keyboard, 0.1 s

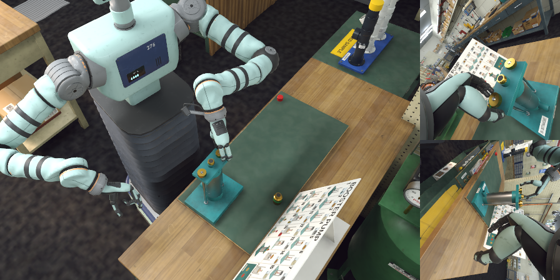R -295 980 472, 24 82 -52, 91 0 42, 32, tips 13 8 105, 13 70 106, 5 37 62. L -18 908 622, 0 100 0, -41 0 91, 39, tips 13 -13 105, 17 -65 105, 3 -65 105. Base. Camera 1144, -4 80 59, 100 5 0

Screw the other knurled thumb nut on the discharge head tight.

R> x1 L> f1 s1 q4
